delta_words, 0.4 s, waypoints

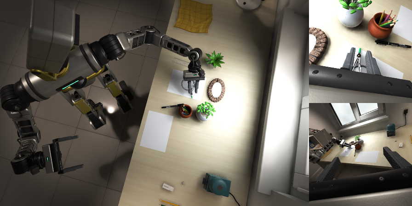R -321 772 -55, 96 16 22, 20 14 -97, 110. L 216 1011 268, 4 64 -77, -100 0 -5, 27. Camera 1803, 0 98 19, 100 0 0

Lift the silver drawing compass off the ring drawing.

R right 0 L down 25 near 9 tipaway 0
